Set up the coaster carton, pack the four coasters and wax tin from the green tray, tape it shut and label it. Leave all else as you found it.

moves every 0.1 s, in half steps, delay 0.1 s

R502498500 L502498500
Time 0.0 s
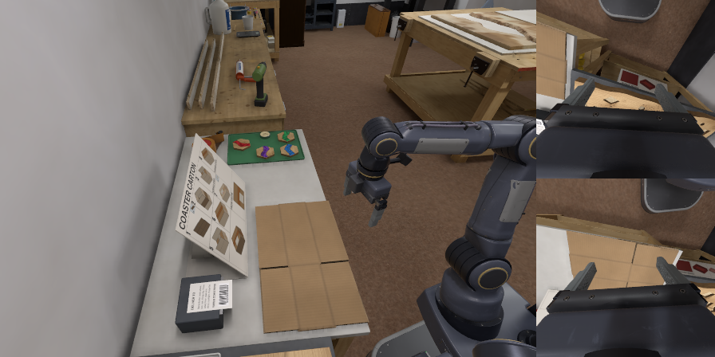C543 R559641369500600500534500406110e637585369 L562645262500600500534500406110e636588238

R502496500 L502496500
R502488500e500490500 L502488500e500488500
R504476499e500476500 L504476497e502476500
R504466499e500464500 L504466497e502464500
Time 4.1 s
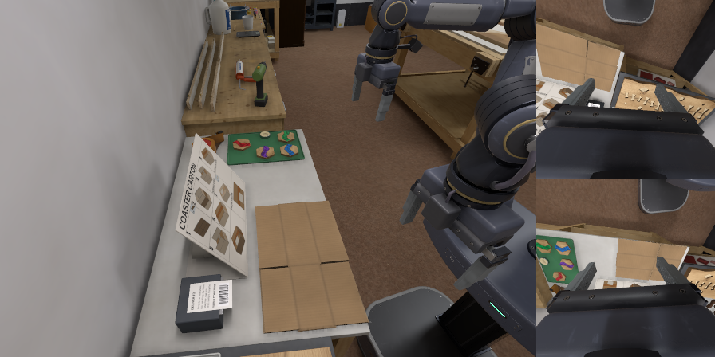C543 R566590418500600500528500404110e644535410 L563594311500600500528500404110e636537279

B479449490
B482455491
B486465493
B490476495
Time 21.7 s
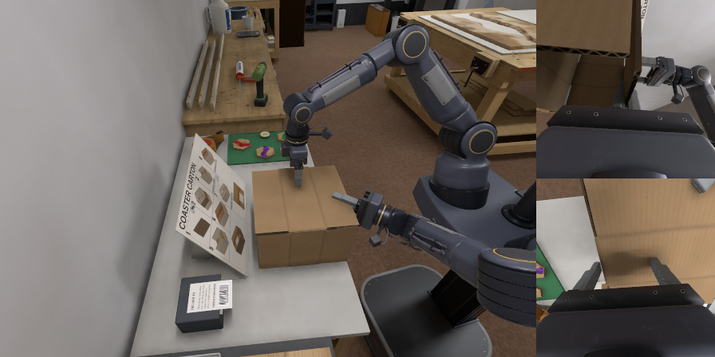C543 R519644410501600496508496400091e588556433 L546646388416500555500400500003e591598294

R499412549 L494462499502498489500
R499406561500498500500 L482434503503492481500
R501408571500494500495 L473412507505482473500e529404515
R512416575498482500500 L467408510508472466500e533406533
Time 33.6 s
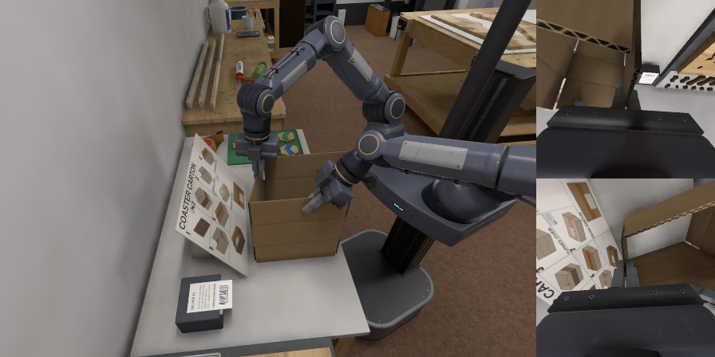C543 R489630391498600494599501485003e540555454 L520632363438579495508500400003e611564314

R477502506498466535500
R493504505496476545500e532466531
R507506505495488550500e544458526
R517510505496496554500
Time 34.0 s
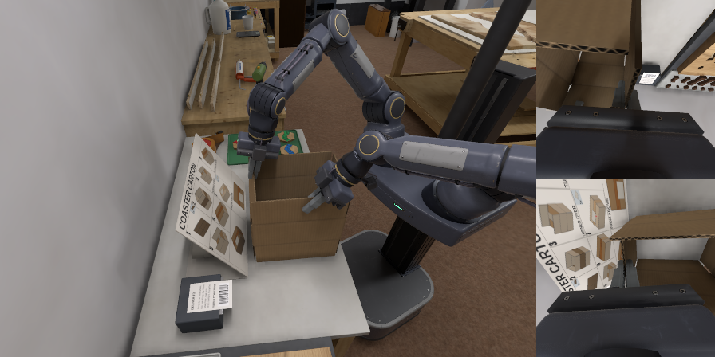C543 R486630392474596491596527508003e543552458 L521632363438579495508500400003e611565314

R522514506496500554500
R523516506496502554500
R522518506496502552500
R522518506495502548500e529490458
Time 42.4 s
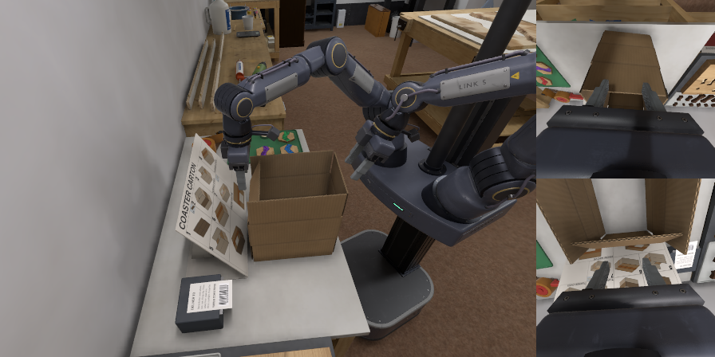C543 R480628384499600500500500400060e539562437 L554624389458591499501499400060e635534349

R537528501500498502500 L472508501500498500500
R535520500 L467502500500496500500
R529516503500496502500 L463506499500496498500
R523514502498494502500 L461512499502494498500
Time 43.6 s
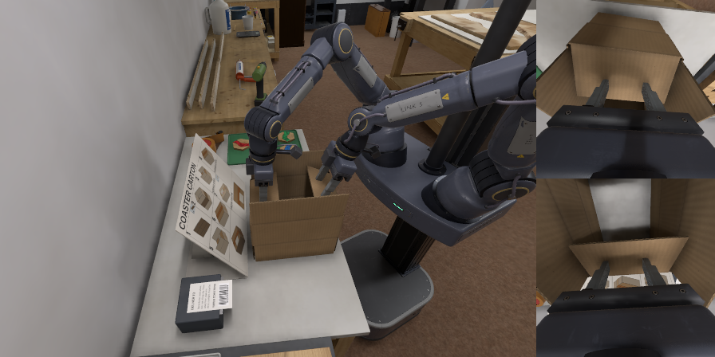C543 R493642385495600499507500400060e543556442 L536640388464593497508500400060e610540353

R498552500499500506500 L513558502500502478500
R486554499500500508500 L523558502501500473500
R473548499500500508500 L535548504503500473500
R467540498499500506500 L542542504501500475500
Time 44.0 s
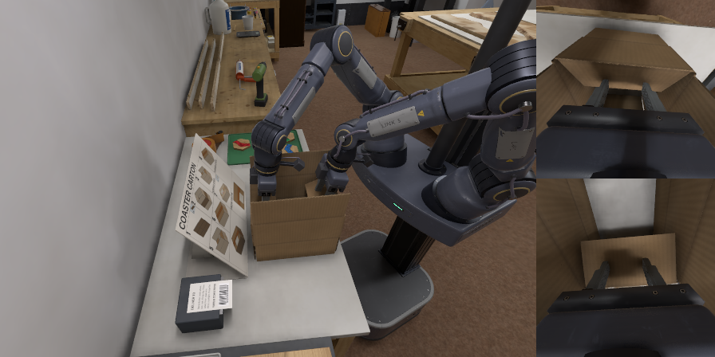C543 R493651385490599499507500400060e542557440 L537651388479598498507499400060e600546353

R469528498499500504500 L539528503501500484500
R476514501 L529514503500500492500
R486504501 L519506503501500496500
R494498501 L511500502
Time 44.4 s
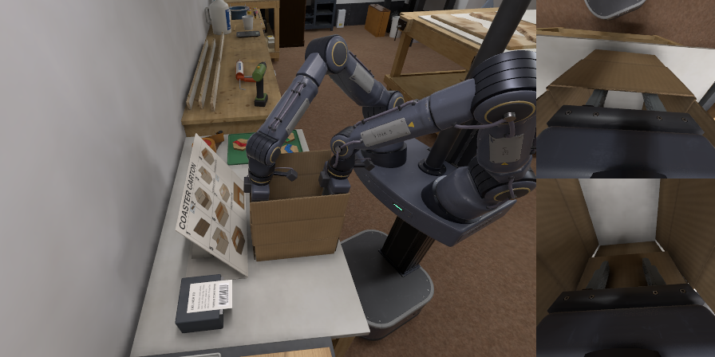C543 R487658384488599499507500400060e539562438 L543658388490600499507499400060e596549352

R504490501 L498492500500500502500
R517478503500500500500 L486480501500500508500
R531456502499500496500 L473458499499500518500
R537436503500500492495 L467436498499500527495
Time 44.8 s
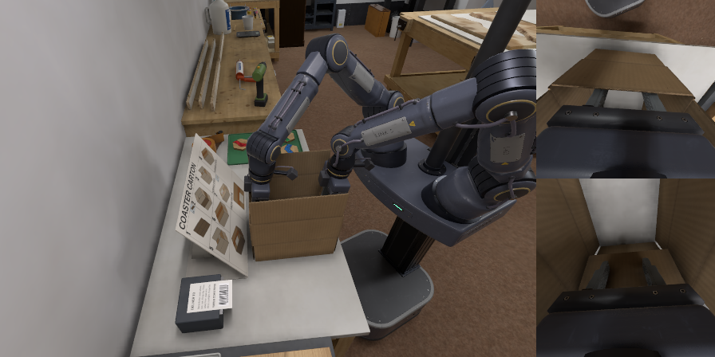C543 R489656385488599499507500400060e540560438 L542656388488599499507500400060e597548352

R529418505502500489500 L477418498497500529500
R515404505500500492480 L489406496497498525480
R506392509 L498394490499500514500e566474481
R503386518500500498481 L499386484501500506465
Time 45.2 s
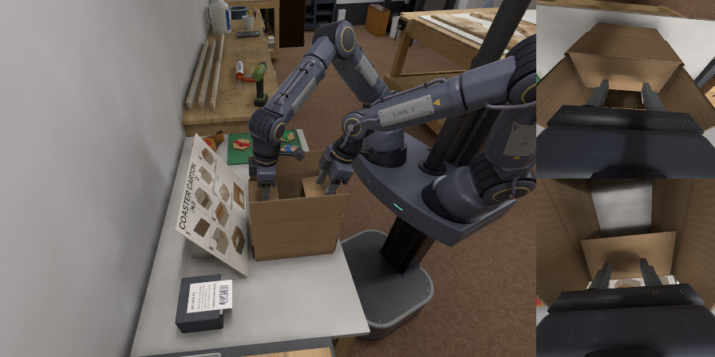C543 R494640386494600499506500400045e545554443 L536639388468595497507499400060e609541353

R515394536491500498500 L489396463509502496500
R529414556481500495489 L476416448520504486483
R544454571472498493500 L459454432530504478500
R554484583464498493493 L446486419540506474493
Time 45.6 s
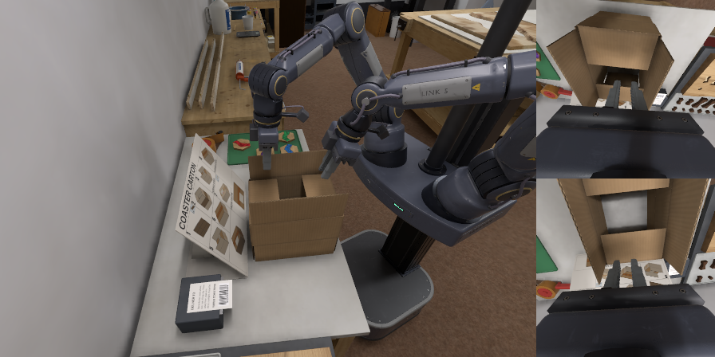C543 R497617393496600492506492401015e552545455 L533617380470595505506507400014e619539346

R559498588460500493500 L440502410543508471500
R559500585462500493494 L445504415542508474495
R547500564470498493500 L459502436531504480500
R530500541481498495500 L474502458520502486500
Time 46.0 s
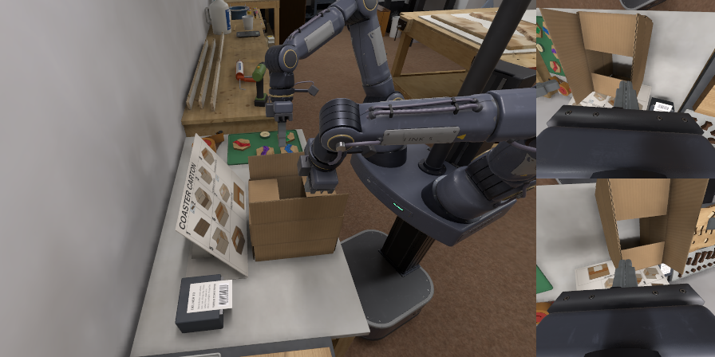C543 R509616411501593465506465407000e567538479 L521615362491593535505535407000e604552333

R516500521489500498500 L488502480
R507500507 L499502494
L502500500500500500500
hold
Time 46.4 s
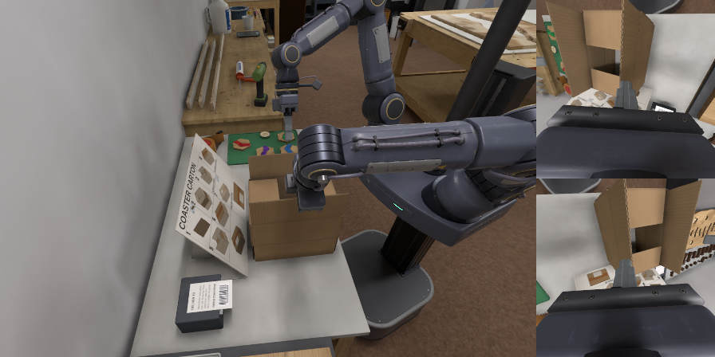C543 R513616417502589455506455411000e573537484 L517615356497590543506543410000e598559331

hold
hold
hold
R502512498 L505512503
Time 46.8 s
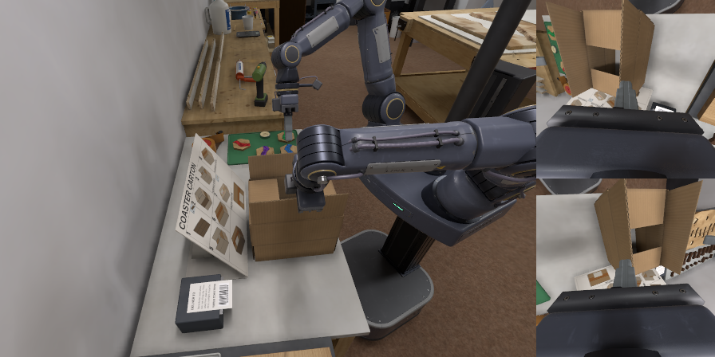C543 R513616417503590456506456411000e573537484 L517616356497590543506543410000e597559331

R501530496502498500500 L505530505500498500500
R500550490502496500500 L504550509502496500500
R500562480500496500500 L503562518502496502500
R504546465496496499500 L502546530504498501500
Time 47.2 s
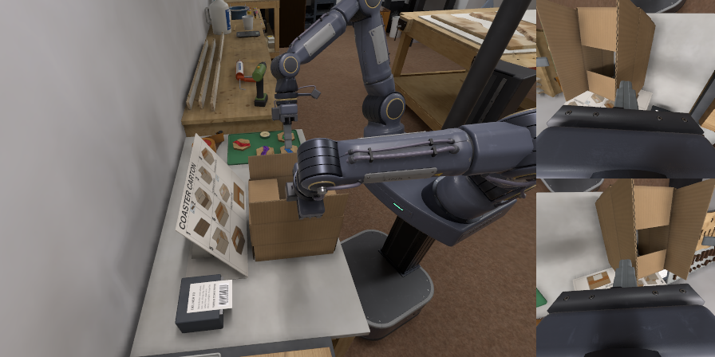C543 R513624415504590457507456410000e570538483 L518624358497590544508544411000e597560330

R507522452494498499500 L502524542506498501500
R508510446492500500500 L499512551509500502500
R508514444488500500500 L498516555511500502500e487514494
R508526444486500501500 L499526557514500501500e482522493
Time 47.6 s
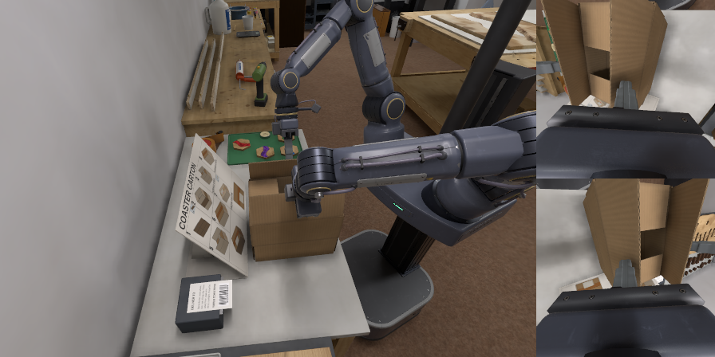C543 R514630405505588452508452413000e563540479 L517630367495587548508549413000e596561329

R507534450486500499500 L499534551514502501500e482524493
R507540460486500499500 L500542543514502501500
R507542470486500499500 L500544535514500501500
R506536478487500498500 L502538524512500500500
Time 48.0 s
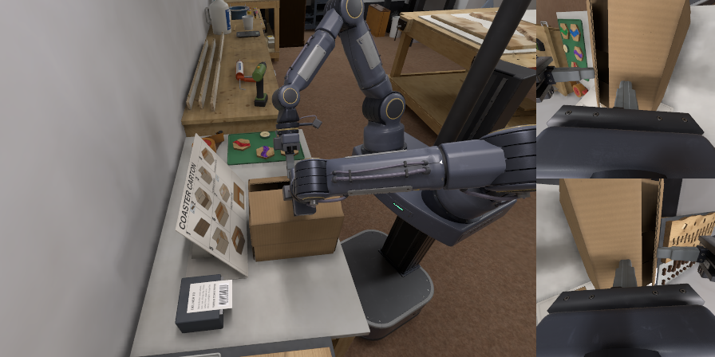C543 R514637396506582443508443418000e556543476 L516637376494582557508558419000e594565327

R504524489 L503524514508502499500
R504498499500500500500 L503500504500502500500
R502472510506500501500 L505472493494500499500
R500438533513500502500 L509438472488500500500
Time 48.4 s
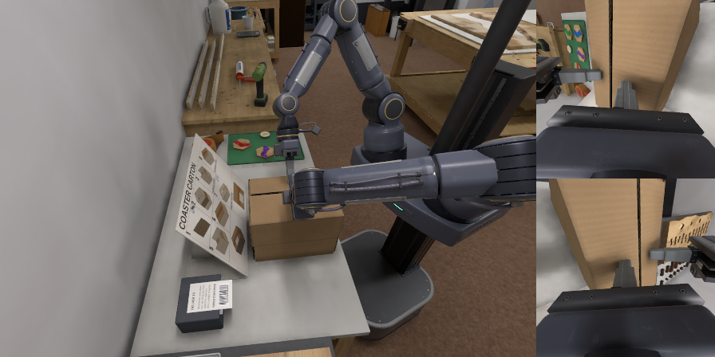C543 R514639395506580441507441420000e552546476 L516639377494580560508560420000e592568326

R501414557519504503515 L513416461482502501530
R505420579529518503500 L523426483474508511500
R510442594540532505530 L533448514463514521540
R513462599544540506500 L538470538459518528540
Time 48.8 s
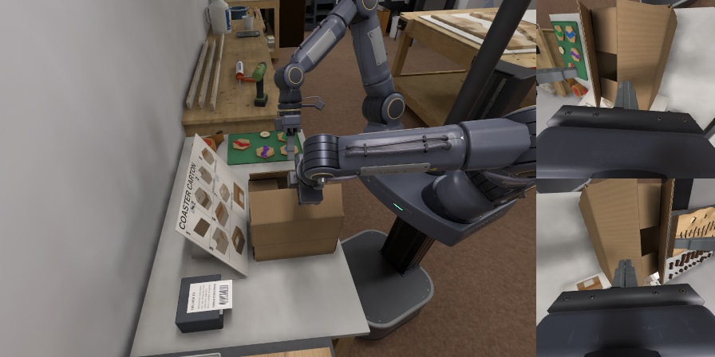C543 R515624408500590456501456410008e566538480 L519625373491589546501546411000e599558330

R514474597546544506530 L538482548459518530540
R514478597548546507500 L536486552461518530540
R517478592546542508507 L536486550462518527540
R513482571536534505500 L528490541470514522540
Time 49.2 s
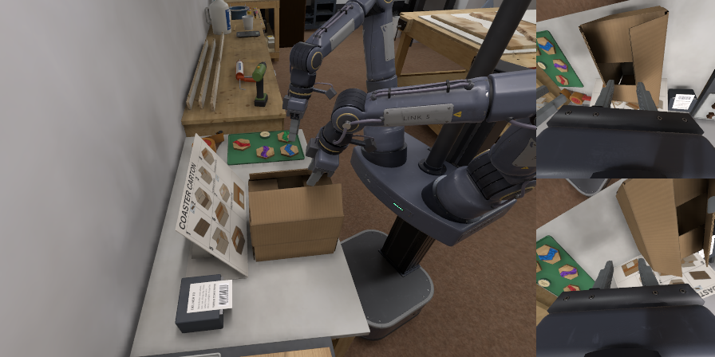C543 R518618429487599490472487405050e579535484 L527621383475595520482515403047e610545340

R509488549525524503500 L519492527478510514540
R505492526 L510496512489506506536
L505498503
R504498501
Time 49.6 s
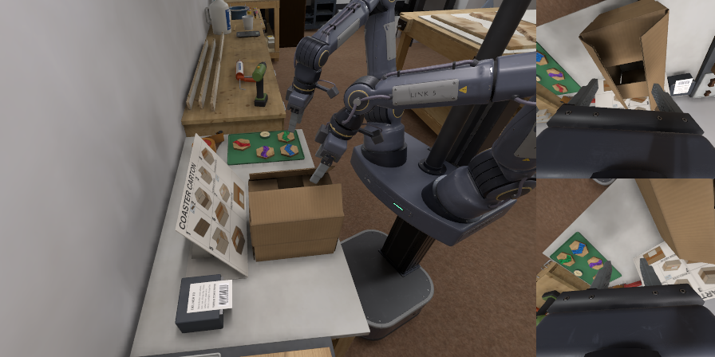C543 R519616437485599507459500409051e581535486 L530620388467594509475500403104e615540347

hold
B500499501
B499492509
B496478522
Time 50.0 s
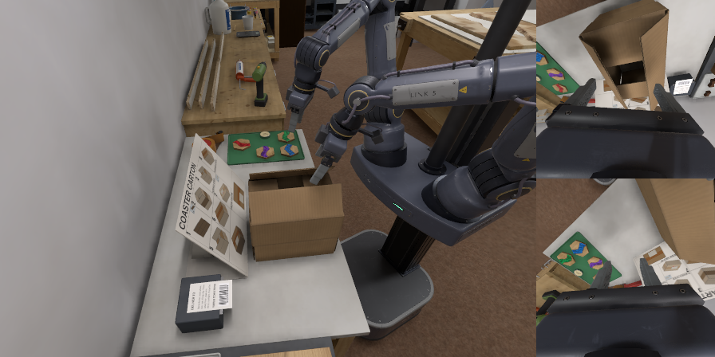C543 R519616437485599507459500409051e581535486 L531620388467594509475500403105e615540347

R501500504 B494463537
R500500510500502500500 B493452548
B493446554
B493446554
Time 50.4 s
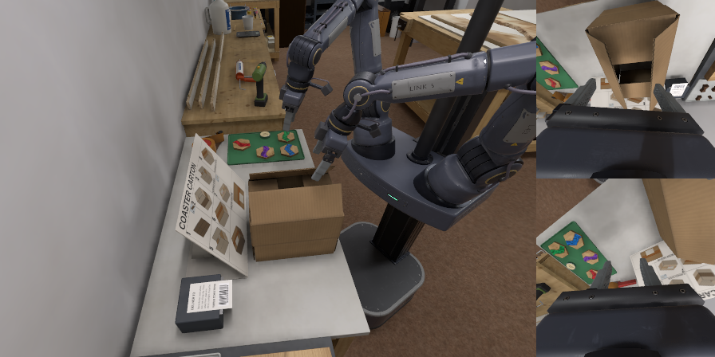C543 R513616440484599506470501405051e571535494 L530619393466594505487500401105e618540359

B493450552
B494459543
B496472529
B498487513
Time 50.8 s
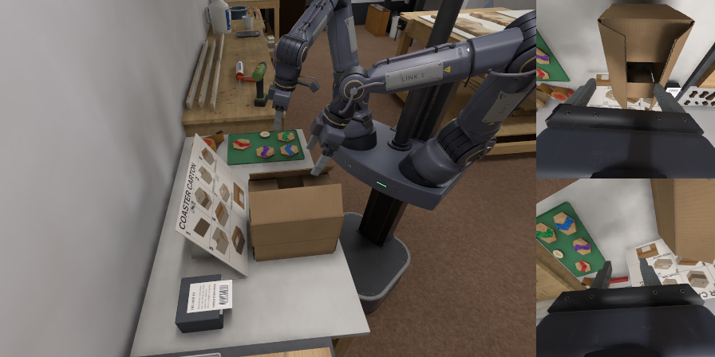C543 R505616442483599503484500401051e553535503 L528620397466594500501500400105e621540377

R505498495
hold
hold
hold
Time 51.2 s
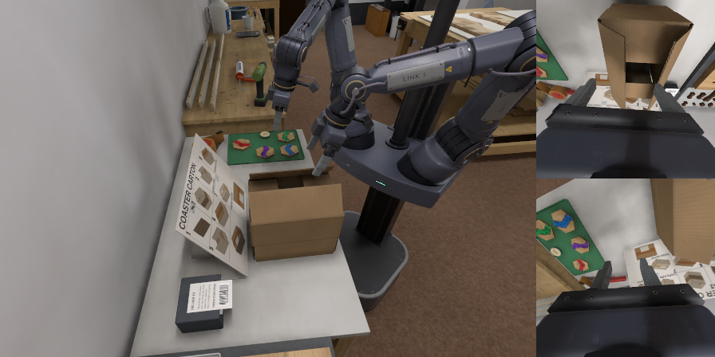C543 R504616440483598503485501401051e550535504 L529620396466594500502501400105e621540380

hold
hold
hold
R488506512502492498500
R469514528505480495500
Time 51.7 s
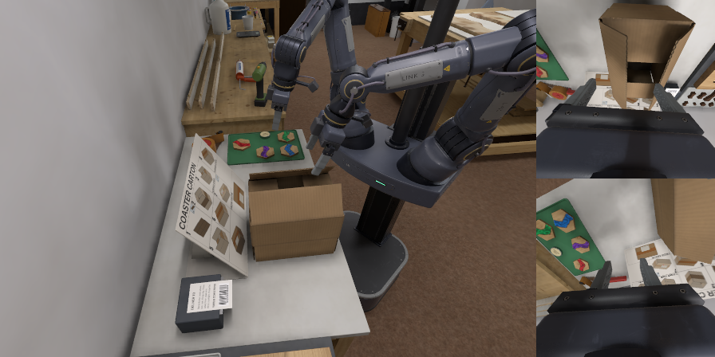C543 R504616441483599503485501401051e551535505 L528620397466594500502500400105e621540380

R446526549509466492500
R427534565510454490500
R418538572510448490500
R413540578512446490500
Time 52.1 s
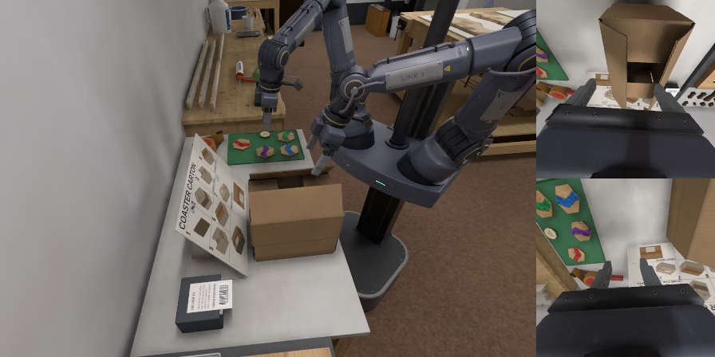C543 R493622451488599505509506401051e548535503 L529620397466594500502500400105e621540380

R413538578512446490500
R414538575512446488500
R414538575512446490500
R416538575512446490500
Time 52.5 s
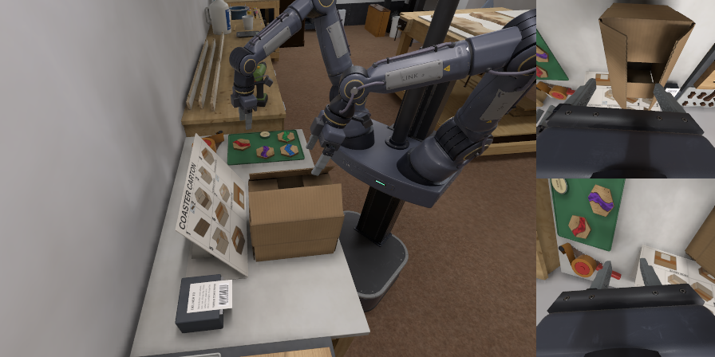C543 R473631467495599510548511413051e538539498 L528620397466594500502500400105e621540380

R414542573512446490500
R413546567512448490500
R412554559512446490500
R415560545512448488500
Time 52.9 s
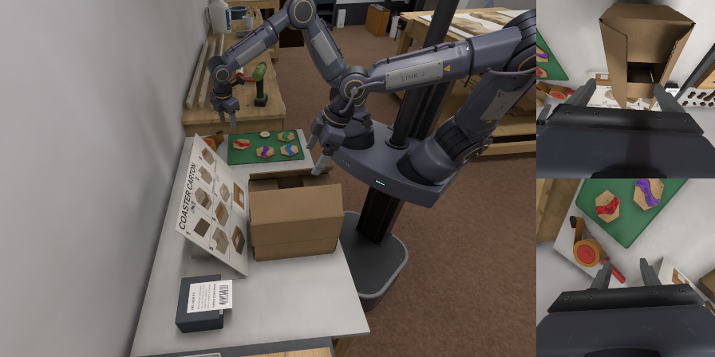C543 R454641483498598517579512440051e522548494 L528620397466594500502500400105e621540380

R417572524510452488500
R420584505508456488500
R428588485506462491500
R436586473506468491500
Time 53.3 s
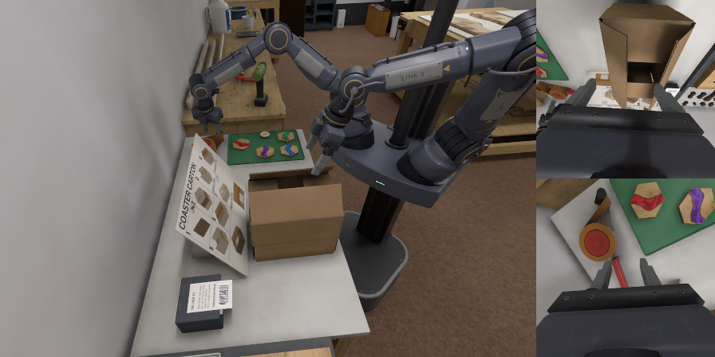C543 R435657490501597524596506473051e505566491 L528620397466594500502500400105e621540380

R454568474505476493500
R472546481501484496500
R488518490500492500500
hold
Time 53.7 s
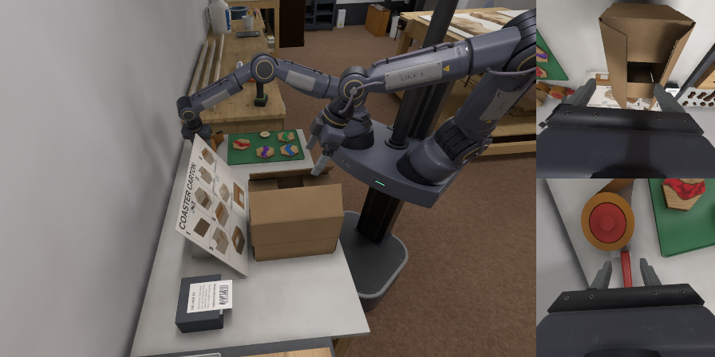C543 R424672486503596527600500491051e495586485 L528620397466594500502500400105e621540380

hold
hold
hold
hold
R504496497
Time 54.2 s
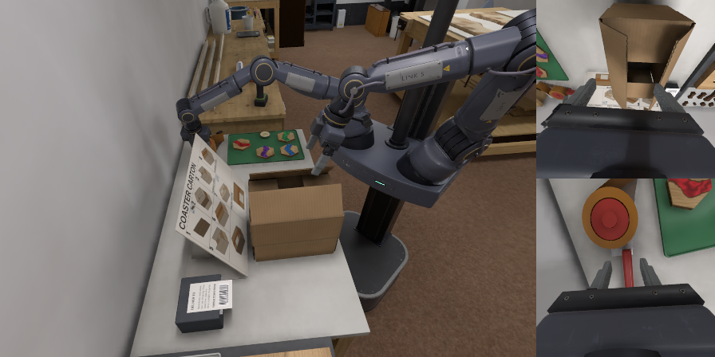C543 R424673485502596527600500493051e494587484 L528620397466594500502500400105e621540380

hold
R504496497
hold
hold
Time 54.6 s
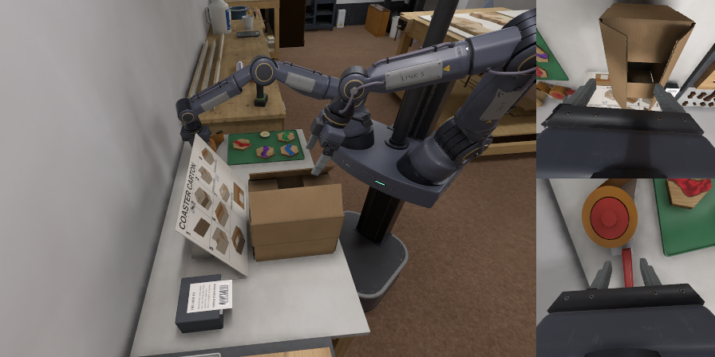C543 R424673485502596527600500493051e494587484 L528620397466594500502500400105e621540380

hold
R502510500
R502522498500498500500
R502540498500496500500
R502550498500496500495
